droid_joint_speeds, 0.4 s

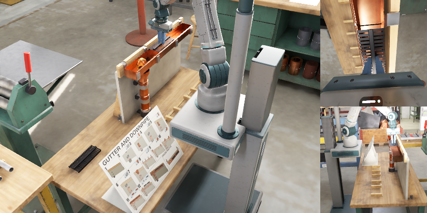R joints 40 23 11 104 -5 52 -116, 484 -251 389, 4 0 -100, 100 -1 4, 11. Torso joints 605. Base. Camera -349 1075 1211, 42 -65 -64, -85 -52 -4

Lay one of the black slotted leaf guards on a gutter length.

[-0.03, 0.04, -0.02, -0.03, -0.04, 0.03, 0.04, 1.00, 0.000, 0.000, 0.000, 0.000]
